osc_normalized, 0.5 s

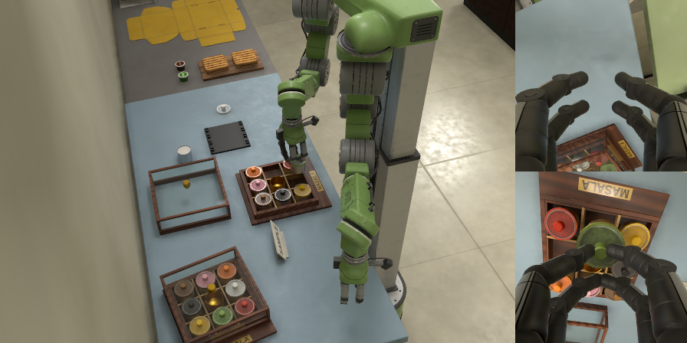R 213 36 154, 1 -1 -100, -21 98 -1, 9, tips 19 -12 145, 18 12 146, -18 4 143, -18 -5 143. L 215 563 156, 1 -1 -100, 34 94 0, 28, tips 19 22 147, 18 -22 147, -18 -21 147, -18 21 147. Base. Camera 564 1322 1408, -13 -70 -70, -97 24 -7

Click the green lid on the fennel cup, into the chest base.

[0.012, -0.007, -0.003, 0.002, 0.003, 0.000, 1.00, 0.000, 0.000, 0.000, 0.000, 0.000, 0.000, 0.000, 0.000, 0.000, 0.000, 0.000, 0.000, 0.012, -0.008, 0.001, 0.002, 0.003, 0.000, 0.56, 0.000, 0.000, 0.000, 0.000, 0.000, 0.000, 0.000, 0.000, 0.000, 0.000, 0.000, 0.000, 0.010, -0.011, 0.000]
